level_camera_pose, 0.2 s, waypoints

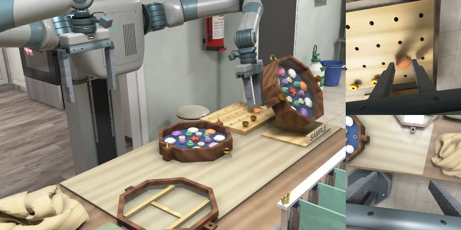R -240 299 1042, 0 100 0, -70 0 -72, 128. L 301 504 1470, 14 98 -13, 69 0 72, 42. Base. Camera 566, -2 34 94, 100 5 0
R440575510500600500430500428128 L575626617514598487569500572042 B500500500

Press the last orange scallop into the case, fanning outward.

L576631617
